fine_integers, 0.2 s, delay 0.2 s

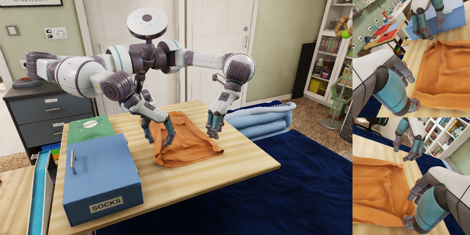R 834 -293 950, 5 3 -100, 71 70 6, 40, tips 21 28 153, 30 88 155, 6 89 155. L 906 -69 949, 2 -5 -100, -42 91 -6, 40, tips 21 -28 153, 30 -88 154, 6 -88 154. Base. Camera 1467 -595 1407, -76 46 -46, 53 85 -2
83430,-29289,95047,12008,28690,764,4041,2139,2756,15275,2982,8810,15455,585,8865,15483,90633,-6884,94876,-6689,30643,-882,4012,2136,-2784,15303,2983,-8826,15447,585,-8848,15405,0,0,0

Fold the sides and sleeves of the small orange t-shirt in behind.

83936,-29421,94436,12570,28444,749,4024,2141,2807,15285,2980,8779,15478,586,8858,15488,88814,-7341,94726,-7938,30366,-739,2895,2136,-3384,15303,2982,-8197,15448,586,-8355,15406,9,-2,0
